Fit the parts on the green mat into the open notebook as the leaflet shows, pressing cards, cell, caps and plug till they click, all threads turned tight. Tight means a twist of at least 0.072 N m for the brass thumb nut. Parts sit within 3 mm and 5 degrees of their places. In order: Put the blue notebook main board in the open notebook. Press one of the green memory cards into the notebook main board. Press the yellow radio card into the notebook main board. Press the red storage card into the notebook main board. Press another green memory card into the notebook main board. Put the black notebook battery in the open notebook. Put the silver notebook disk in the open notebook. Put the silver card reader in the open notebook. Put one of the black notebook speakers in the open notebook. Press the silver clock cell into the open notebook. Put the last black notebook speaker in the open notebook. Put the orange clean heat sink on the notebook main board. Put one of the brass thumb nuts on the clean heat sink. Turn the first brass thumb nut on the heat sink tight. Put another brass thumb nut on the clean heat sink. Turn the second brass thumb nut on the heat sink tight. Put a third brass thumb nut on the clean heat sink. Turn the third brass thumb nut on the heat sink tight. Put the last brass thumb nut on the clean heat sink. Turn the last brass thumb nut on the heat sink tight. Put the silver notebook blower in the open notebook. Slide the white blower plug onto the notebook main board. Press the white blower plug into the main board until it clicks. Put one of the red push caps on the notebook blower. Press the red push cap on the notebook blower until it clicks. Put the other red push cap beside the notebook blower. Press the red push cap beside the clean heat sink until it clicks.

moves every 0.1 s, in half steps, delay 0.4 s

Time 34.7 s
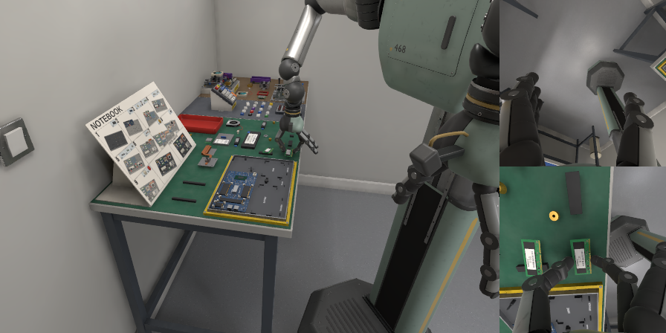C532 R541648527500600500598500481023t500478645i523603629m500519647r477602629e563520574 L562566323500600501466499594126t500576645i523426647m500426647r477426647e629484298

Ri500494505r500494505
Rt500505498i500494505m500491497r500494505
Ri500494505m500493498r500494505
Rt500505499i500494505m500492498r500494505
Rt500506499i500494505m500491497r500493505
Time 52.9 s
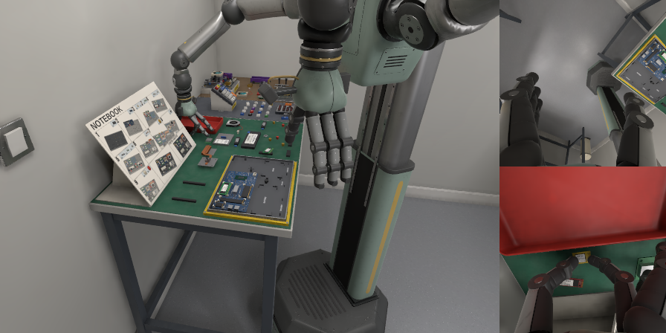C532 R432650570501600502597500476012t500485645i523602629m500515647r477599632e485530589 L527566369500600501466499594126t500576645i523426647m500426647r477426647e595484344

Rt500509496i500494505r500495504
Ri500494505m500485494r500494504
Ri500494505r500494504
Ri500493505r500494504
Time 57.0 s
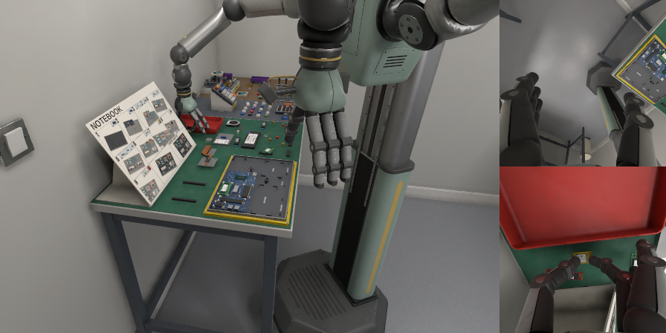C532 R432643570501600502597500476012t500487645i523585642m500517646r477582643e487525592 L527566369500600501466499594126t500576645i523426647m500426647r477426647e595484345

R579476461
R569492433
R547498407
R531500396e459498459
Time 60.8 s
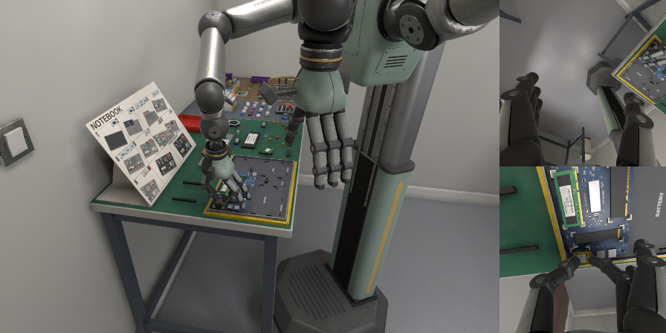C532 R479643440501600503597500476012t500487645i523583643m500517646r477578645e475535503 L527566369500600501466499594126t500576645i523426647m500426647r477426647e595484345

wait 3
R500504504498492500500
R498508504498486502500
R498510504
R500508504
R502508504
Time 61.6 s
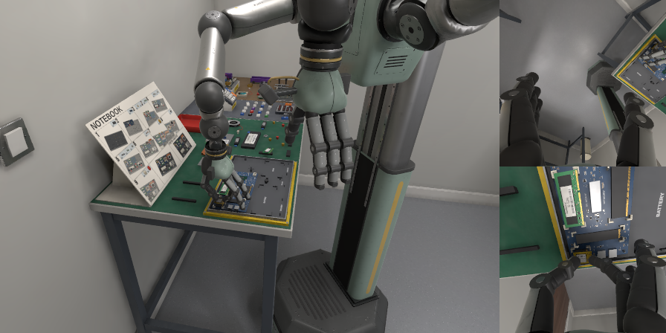C532 R479643440501600503597500476012t500487645i523583643m500517646r477578645e475535503 L527566369500600501466499594126t500576645i523426647m500426647r477426647e595484345

R502506502
hold
hold
hold
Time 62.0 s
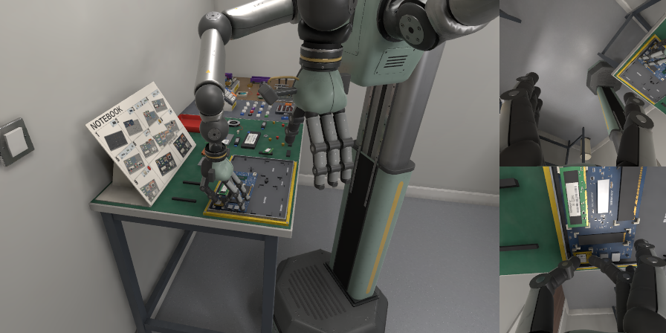C532 R479645441500600502598500482012t500487645i523583643m500517646r477578645e475536503 L527566369500600501466499594126t500576645i523426647m500426647r477426647e595484345

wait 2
R502510504
R502518504
R502524504
R502530504
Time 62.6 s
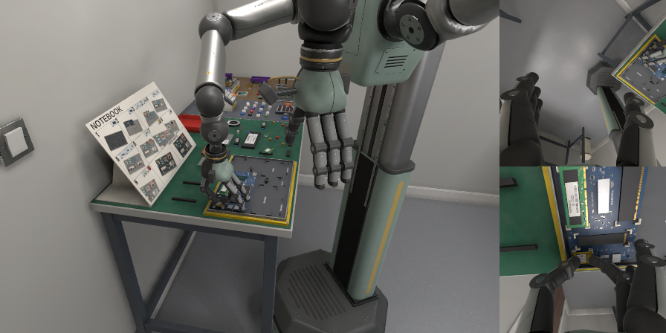C532 R479645441500600502598500481012t500487645i523583643m500517646r477578645e476536503 L527566369500600501466499594126t500576645i523426647m500426647r477426647e595484345

R502530504
R502526504
R502514504
R504502504
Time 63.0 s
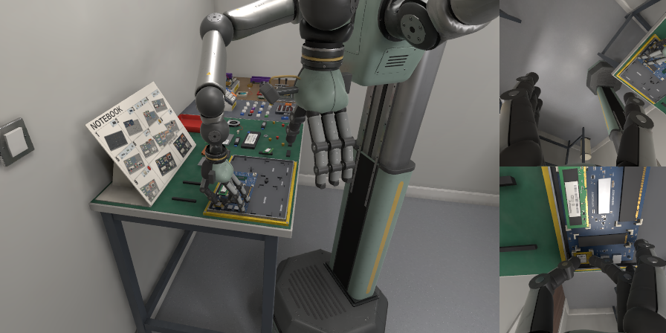C532 R479646441500600502598501482012t500487644i523583643m500518645r477578645e476536502 L528565369500600501466499594126t500576645i523426647m500426647r477426647e595484345

R502498504
hold
hold
R504500504
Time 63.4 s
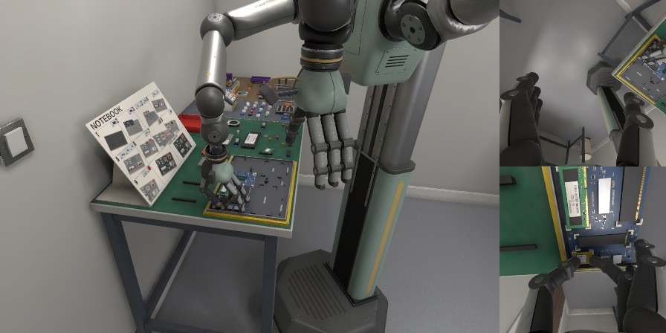C532 R479646440500600502598500482012t500487644i523583643m500517645r477578645e476536503 L527566369500600501466499594126t500576645i523426647m500426647r477426647e594484345

hold
hold
hold
hold
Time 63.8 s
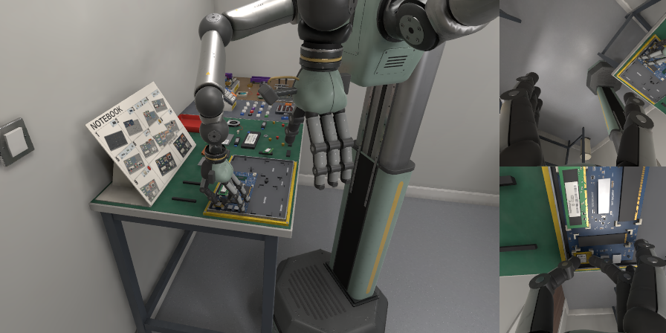C532 R479646440500600502598500482012t500487644i523583643m500517646r477578645e476536503 L527566369500600501466499594126t500576645i523426647m500426647r477426647e595484345

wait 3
Rt500506497i500501499m500489496r500502499
Rt500500499i500509495m500495499r500511495
Rt500493500i500516489m500502500r500520488
Rt500491501i500516488m500504501
Rt500490501m500506501r500513491
R500500504t500490501i500507494r500509493
Rt500492500m500502500
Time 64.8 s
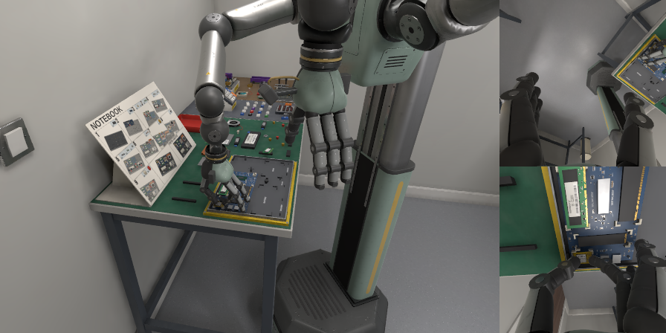C532 R479646441500600502598500482012t500486644i523588641m500516646r477584642e476536503 L527566369500600501466499594126t500576645i523426647m500426647r477426647e595484345

Rt500498500i500506495
R502492502t500501500i500505495
R502478502
R502470502t500502500i500503497
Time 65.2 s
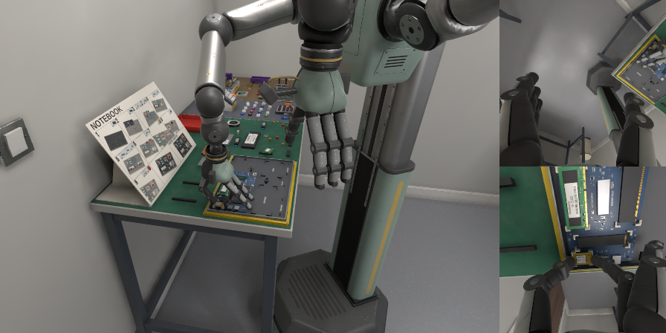C532 R479646441500600502598500481027t500477645i523597634m500521647r477601630e476536503 L527566369500600501466499594126t500576645i523426647m500426647r477426647e595484345

R502468502i500504496
R498470522498500500500t500496500i500504496m500504500
R490474559496500502500t500492500m500508500e474478560
R486482591494500502500t500489500m500511500e467476594
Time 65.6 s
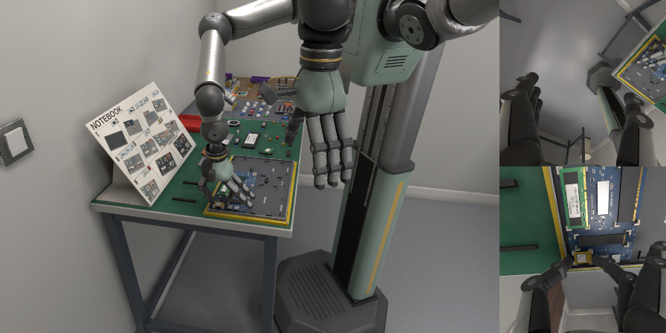C532 R479643441500600502598500482027t500476645i523599632m500521646r477602630e475534504 L527566369500600501466499594126t500576645i523426647m500426647r477426647e595484345

R485490607492502499500t500488500m500512500
R486496613492502499500t500488500m500512500
R484498609494502502500t500487500i500504496m500512500
R484500609494502502500t500488500m500512500
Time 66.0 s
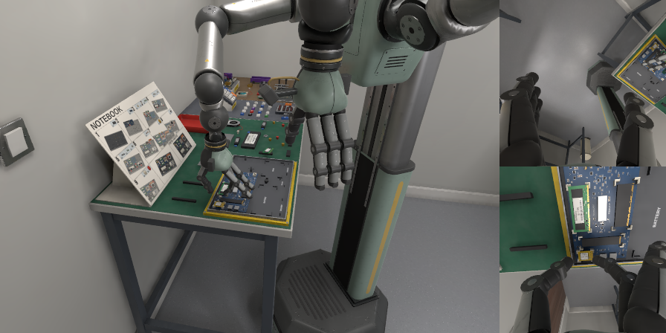C532 R477637449499600500598501482035t500473645i523599632m500526646r477601630e470529517 L527566368500600501466499594126t500576645i523426647m500426647r477426647e595484345

R485500607494502502500t500491500m500508500e510488617
R484500609492502501500e520486618
R484500609492500501500i500504496
R484500611494500502500
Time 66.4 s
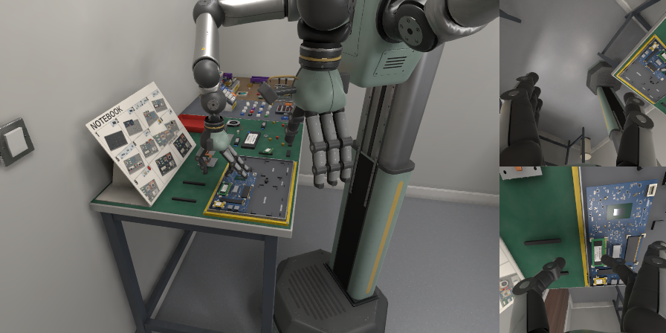C532 R474637473499600495598500480062t500460645i523599633m500540647r477601630e467528544 L527566369500600501466499594126t500576645i523426647m500426647r477426647e595484345

R484500609494502502500
R485500607492502501500
R487500607492502501500i500504496e563488599
R486498611494502502500e568484591
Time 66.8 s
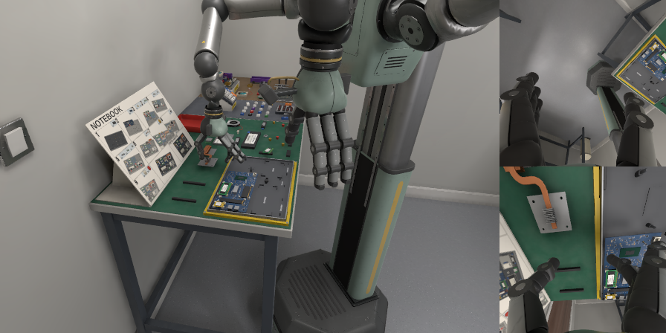C532 R470637497497599489598500479075t500453645i523598633m500545647r477601630e474525571 L527566369500600501466499594126t500576645i523426647m500426647r477426647e595484344

R486498609494502502500
R484500609492502501500
R485500607492502501500i500504496
R485500607494502502500
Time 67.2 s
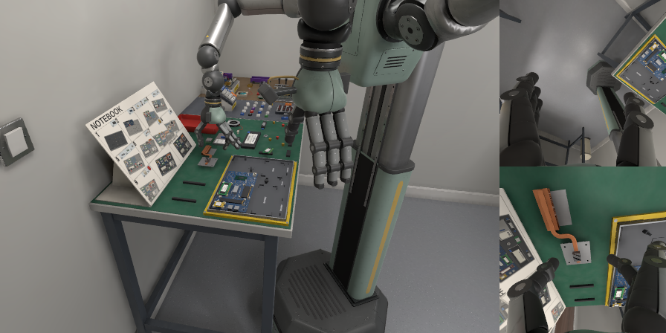C532 R466637520496599483597500478075t500453645i523598633m500546647r477601630e488522594 L527566369500600501466499594126t500576645i523426647m500426647r477426647e595484344

R481498607494502502500
R460498589494502502500
R428498555i500504496
R404498527
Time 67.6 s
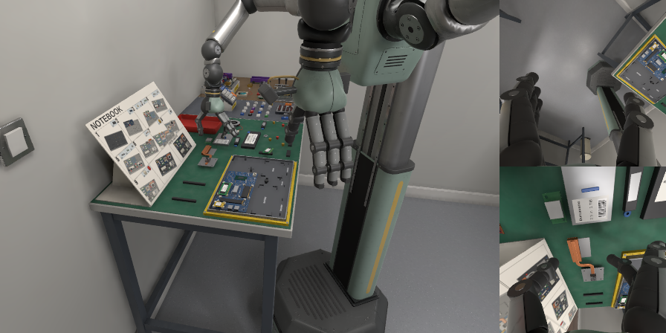C532 R462637544495597478597499476075t500453645i523598633m500546647r477601630e505522609 L527566369500600501466499594126t500576645i523426647m500426647r477426647e595484344

R395498511
R393498505
R399498505
R415508506i500504496
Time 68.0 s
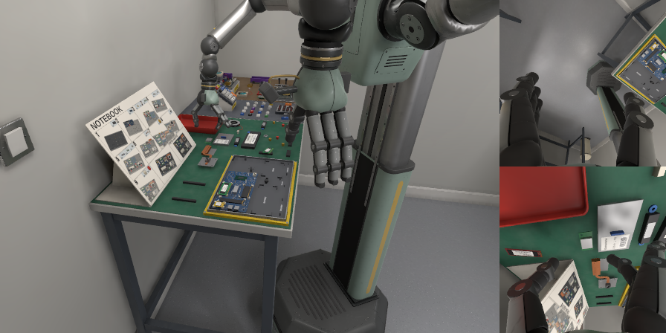C532 R450637560494596474597499475075t500453645i523598634m500546647r477601630e504522608 L528565369500600501466499594126t500576645i523426647m500426647r477426647e595484345

R440524504500500502500
R466534502
R486542501
R498534500i500504497
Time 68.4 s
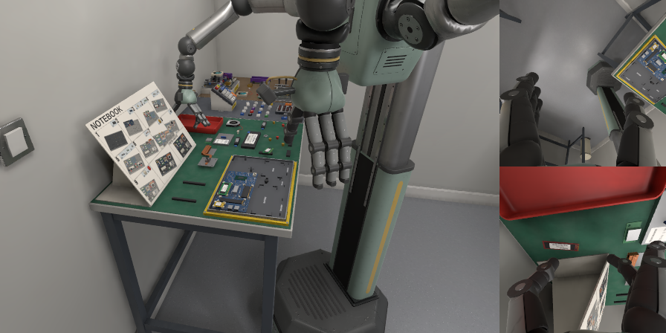C532 R426637562494596474597499476075t500453645i523597634m500546647r477601630e490524595 L527566369500600501466499594126t500576645i523426647m500426647r477426647e595484344

hold
R502500500
Ri500504496
hold
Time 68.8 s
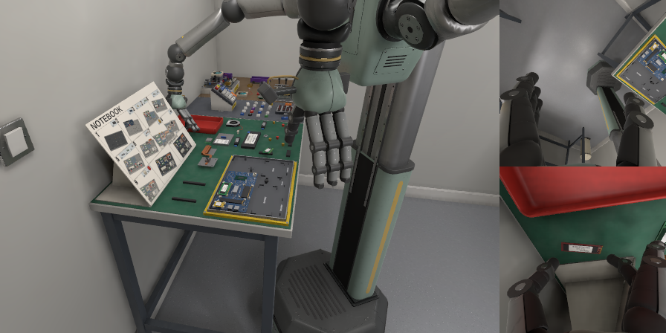C532 R419646562494596474597499476075t500453645i523597634m500546647r477601630e485530588 L527566369500600501466499594126t500576645i523426647m500426647r477426647e595484344

Ri500504497
hold
hold
R504498498i500501499
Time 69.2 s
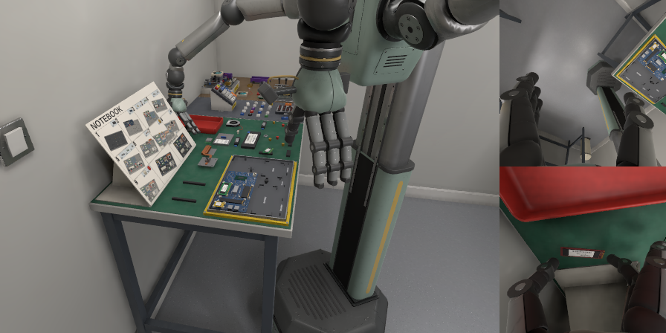C532 R419647562494596474597500476075t500453645i523599632m500546647r477601630e485530588 L527566369500600501466499594126t500576645i523426647m500426647r477426647e595484344

hold
hold
hold
hold
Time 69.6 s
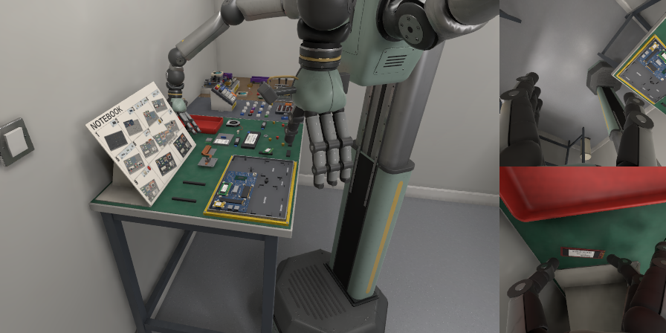C532 R419647562494596474597500476075t500453645i523603629m500546647r477601630e485530588 L527566369500600501466499594126t500576645i523426647m500426647r477426647e595484344

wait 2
R502508498500506500500
R502520496500510500500
R502518496502508500500
R500510496
R500504498
R502500500
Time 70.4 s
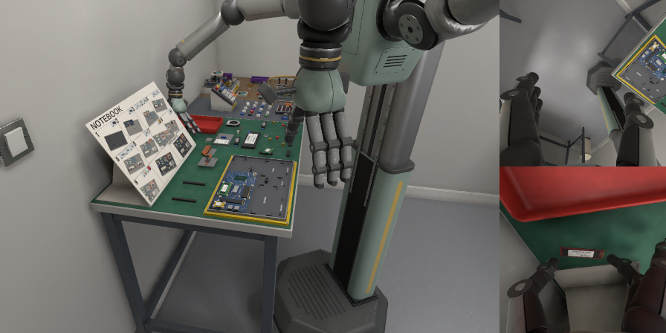C532 R419648562493596474596500473075t500453645i523602629m500546647r477601630e485532588 L527566369500600501466499594126t500576645i523426647m500426647r477426647e595484344

hold
Rt500501500m500498500
Rt500504500m500495500
hold
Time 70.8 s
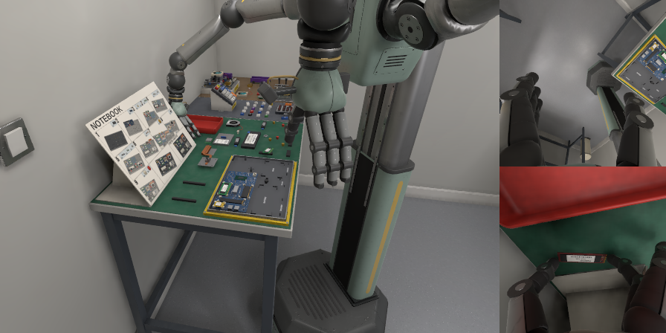C532 R419651561493597475596500470075t500453645i523602629m500546646r477601630e485533587 L527566369500600501466499594126t500576645i523426647m500426647r477426647e595484344

Rm500495500
Rt500504500m500494500
Rt500504500
Rt500499500
Rt500499500m500495501
hold
Rm500495500
hold
hold
Rm500495500
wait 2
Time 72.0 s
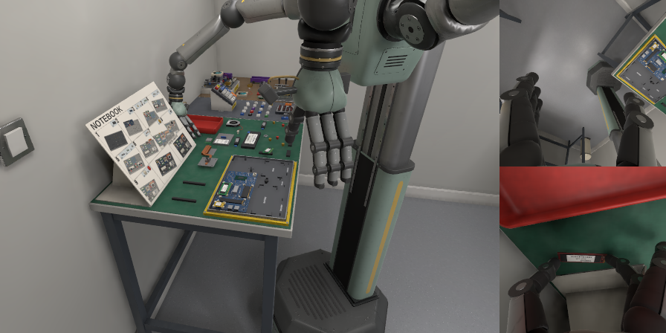C532 R420651561493597475596499470069t500455645i523602629m500542646r477601630e485533587 L527566369500600501466499594126t500576645i523426647m500426647r477426647e595484344

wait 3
Rm500499500
Rt500504500i500498501m500494500r500500499
Rt500505500i500494505m500492500r500497503
Ri500494505r500495504
Rt500504500i500494505r500496503
Rt500504500i500494505m500493500r500497503
Ri500493505r500495503
R502500502
R505498508i500497502r500498501
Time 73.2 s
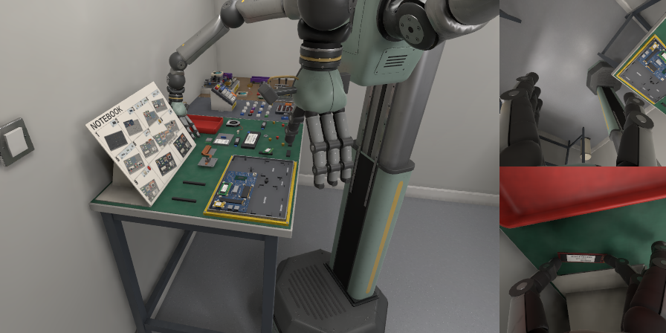C532 R419651561493597475596499470063t500458645i523597634m500539646r477597634e485533587 L527566369500600501466499594126t500576645i523426647m500426647r477426647e595484344

R509494517i500498501
R514494527i500498501
R516494533i500498501
R516498531i500498501
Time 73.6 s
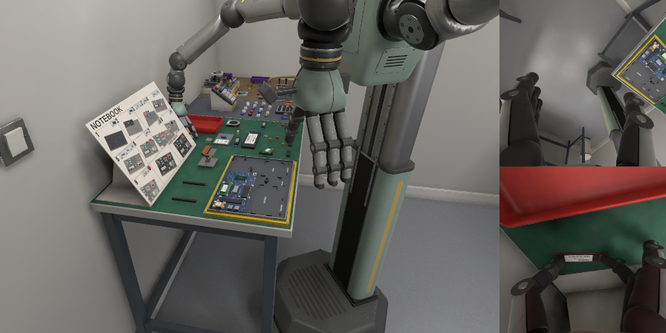C532 R419650561493597475596500471058t500460645i523590639m500536646r477589640e485532587 L527566369500600501466499594126t500576645i523426647m500426647r477426647e595484344

R513502521r500504497
R507502511t500500499i500503498m500500499
Rt500496500i500510493m500505500r500510492
Rt500494500i500514490m500509500r500509493
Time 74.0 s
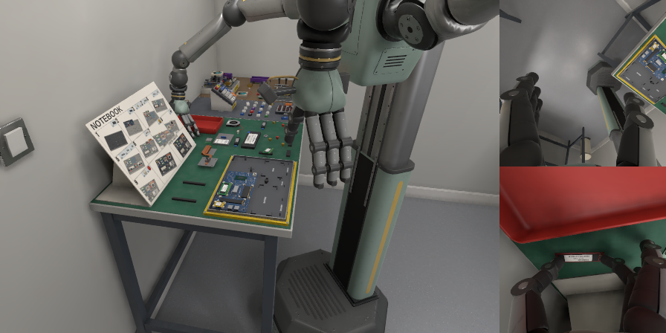C532 R422650567492597475596500470058t500460645i523588640m500535647r477588640e488531591 L527566369500600501466499594126t500576645i523426647m500426647r477426647e595484344

Rm500509500r500515488
Ri500507494m500506500
Rt500497500
R502498500r500504497
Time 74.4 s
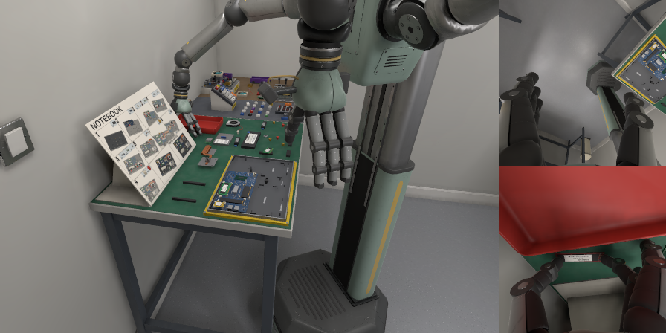C532 R423650569493597475596500470061t500458645i523593637m500537646r477590639e488532592 L527566369500600501466499594126t500576645i523426647m500426647r477426647e595484344

Rt500499500
R502496498508504497500
R502492496517510493500
R501492492521512491500
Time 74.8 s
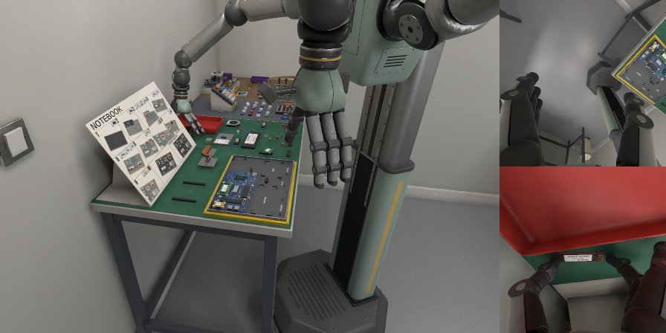C532 R423650569493597475596500470073t500454645i523602630m500544646r477603629e488532592 L527566369500600501466499594126t500576645i523426647m500426647r477426647e595484344

R502492494523514492500
R500492494523514492500
R502494494521512491500
R502494496512506495500
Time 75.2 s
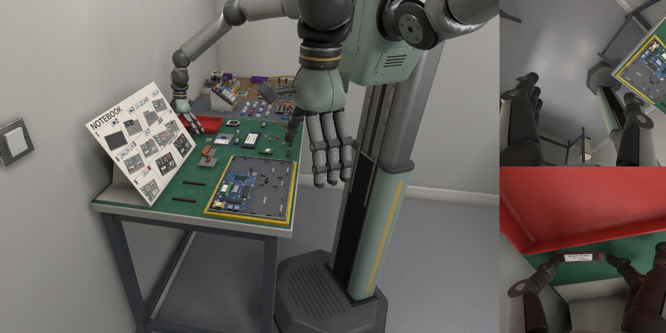C532 R423650569495598483594499466073t500454645i523602629m500545646r477602629e485531589 L527566369500600501466499594126t500576645i523426647m500426647r477426647e595484344

hold
hold
hold
hold
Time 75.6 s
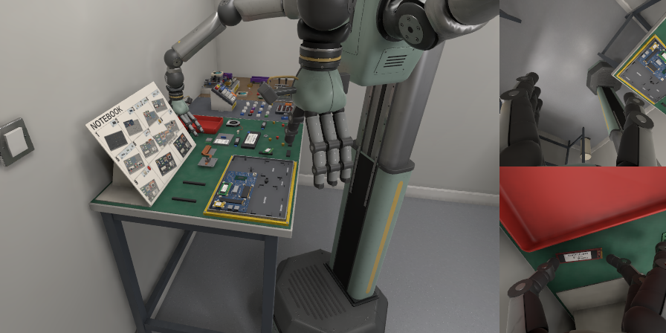C532 R423649568500600499591500457073t500454645i523602629m500545646r477602629e481530583 L527566369500600501466499594126t500576645i523426647m500426647r477426647e595484344

hold
hold
hold
hold
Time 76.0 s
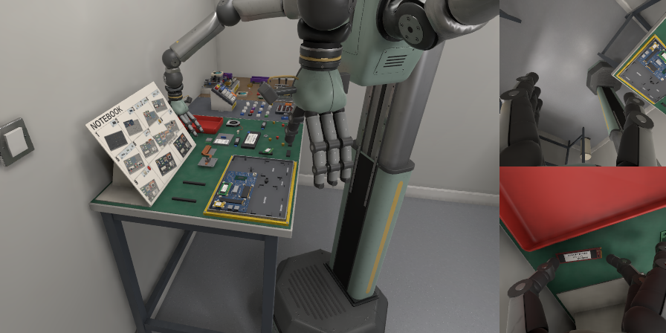C532 R423648568500600500590500457073t500454645i523602629m500545646r477602629e481530583 L527566369500600501466499594126t500576645i523426647m500426647r477426647e595484344

R500504504500492500500
R496508506500486500500
R496510502500488502500
R500508500
R504502500500500500500
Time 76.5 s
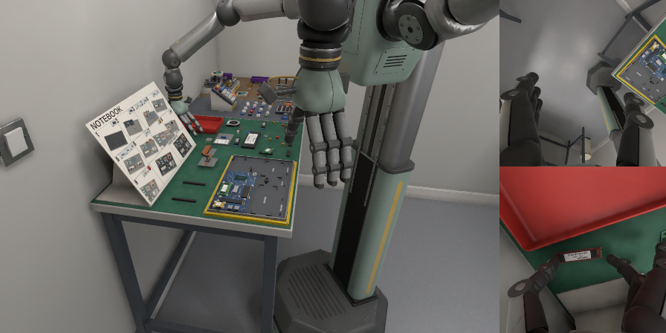C532 R423649568500600500591500458073t500454645i523602629m500545646r477602629e481531582 L527566369500600501466499594126t500576645i523426647m500426647r477426647e595484344

hold
Rm500496500
R502500500m500495500
Rm500495500
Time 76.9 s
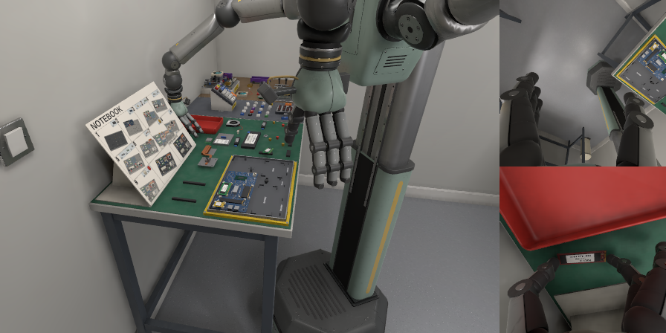C532 R422651569500600500593500464073t500454645i523602629m500545646r477602629e480532581 L527566369500600501466499594126t500576645i523426647m500426647r477426647e595484344

Rm500495500
Rt500501500m500499500
Rt500505500i500499502m500494500r500498502
Rt500506500i500497503m500492500r500495505
Rt500506500i500495504m500491500r500494505
Rt500507500i500494505m500490499r500495504
Rt500508500i500494505m500489499r500495504
Rt500509499i500494505m500488498r500494505
